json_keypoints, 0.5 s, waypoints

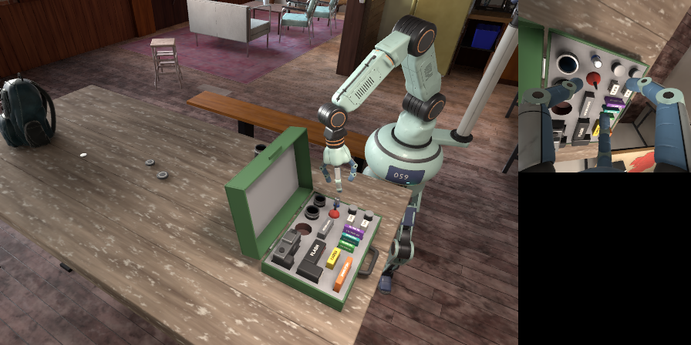R 360 -284 178, 5 24 -97, 45 86 24, 69, tips 0 -43 147, 37 21 147, -37 21 146. Base. Camera 1336 -347 921, -78 -18 -60, -24 97 1
{"arm": {"points": [353.6, -313.1, 294.8, 339.7, -322.7, 167.9, 379.8, -245.7, 189.1], "thumb": [0.0, -42.9, 146.8], "index": [36.8, 21.3, 146.6], "middle": [-36.9, 21.2, 146.4]}, "base": [0.0, 0.0, 0.000]}

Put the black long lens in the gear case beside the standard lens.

{"arm": {"points": [189.4, -385.8, 313.2, 165.9, -400.9, 188.3, 219.3, -330.4, 201.7], "thumb": [0.0, -42.4, 146.1], "index": [36.9, 21.3, 146.5], "middle": [-36.3, 21.1, 146.3]}, "base": [-0.1, 0.0, 0.000]}
